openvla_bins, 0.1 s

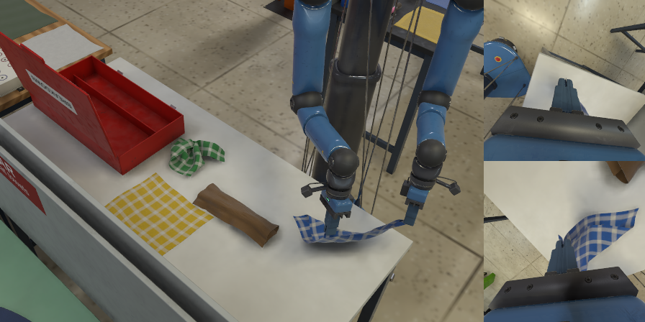R 250 194 1445, -7 86 51, -29 -51 81, 3. L 485 170 1473, -8 86 51, -45 42 -79, 2. Base. Camera 1305, 3 -69 -72

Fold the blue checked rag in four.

124 119 125 124 136 134 16 125 125 118 123 135 133 0 128 128 128
